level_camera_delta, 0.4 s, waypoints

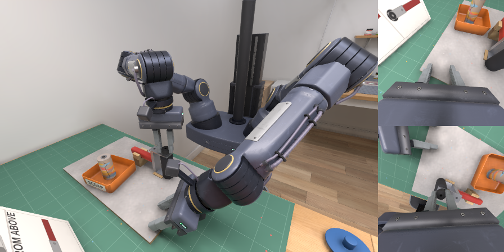R -80 280 415, 0 100 0, -99 0 12, 22. L -86 372 270, -73 66 18, 24 0 97, 44. Base. Camera 396, -2 45 89, 100 4 0

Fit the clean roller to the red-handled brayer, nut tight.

R500505500500512500478 L501504500500500499500 B500500500
